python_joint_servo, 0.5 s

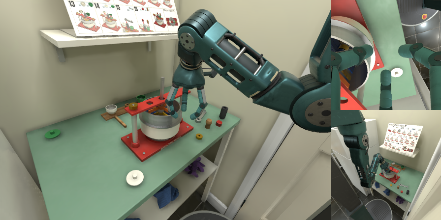R joints -29 -12 130 -33 -101 -125, 304 65 970, -7 4 -100, -78 62 8, 44, tips 0 -30 153, 26 15 152, -27 15 153. Torso joints 822. Base. Camera 1 360 1237, 68 -50 -53, -55 -83 6
arm.servo_j([-0.498, -0.210, 2.263, -0.581, -1.758, -2.177])
arm.gripper.move(0.044)
arm.move_thumb(0.000, -0.030, 0.153)
arm.move_index(0.026, 0.015, 0.152)
arm.move_middle(-0.027, 0.015, 0.153)
torso.move(0.822)
base.move(0.000, 0.000, 0.000)

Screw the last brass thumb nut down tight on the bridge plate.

arm.servo_j([-0.146, -0.310, 2.069, -0.578, -1.439, -2.119])
arm.gripper.move(0.045)
arm.move_thumb(0.000, -0.031, 0.153)
arm.move_index(0.027, 0.015, 0.152)
arm.move_middle(-0.027, 0.016, 0.153)
